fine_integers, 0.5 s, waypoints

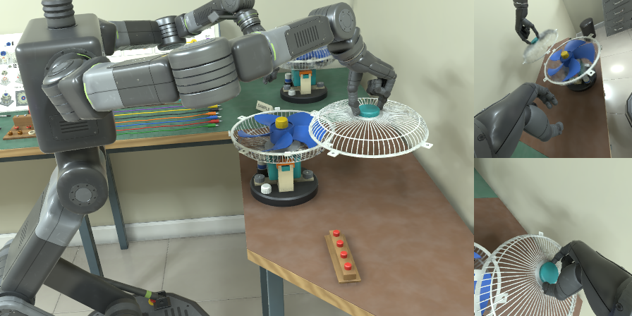R 609 -298 263, 0 0 -100, 99 11 0, 28, tips 14 17 124, 15 75 125, 6 45 63, -10 43 56, -22 42 51. L 489 93 228, 0 0 -100, -37 93 0, 37, tips 15 -21 124, 24 -72 125, 6 -73 125, -10 -40 66, -21 -39 60. Camera 110 -1194 688, 19 86 -47, 96 -26 -7
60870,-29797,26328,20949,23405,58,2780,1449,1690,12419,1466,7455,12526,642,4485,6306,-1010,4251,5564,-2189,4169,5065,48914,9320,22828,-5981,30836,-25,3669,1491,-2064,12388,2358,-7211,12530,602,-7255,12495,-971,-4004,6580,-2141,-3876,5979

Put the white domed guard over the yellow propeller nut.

48939,-17082,26376,21064,23304,54,1240,1527,2881,12247,1596,6272,12330,645,4490,6301,-1059,4207,5611,-2150,4168,5065,48938,9376,22806,-5987,30835,-29,3672,1471,-2024,12401,2343,-7142,12513,599,-7261,12491,-976,-4002,6570,-2121,-3873,5987
